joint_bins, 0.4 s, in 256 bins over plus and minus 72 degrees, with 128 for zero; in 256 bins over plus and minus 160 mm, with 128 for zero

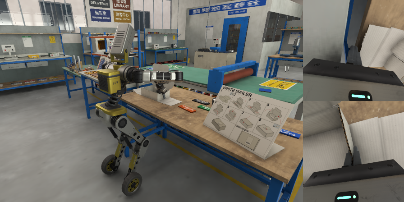R joints 86 36 -106 115 54 -74 92, 447 -116 20, 41 -3 -91, -6 -100 0, 3. L joints 83 59 -97 85 99 -73 20, 474 317 20, -2 -21 -98, -7 -98 21, 0. Torso joints 339. Base. Camera -740 -1174 576, 65 68 -35, 72 -70 -1

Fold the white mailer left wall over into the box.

127 128 128 128 127 128 129 0 122 130 135 122 147 129 114 0 128 128 128 128
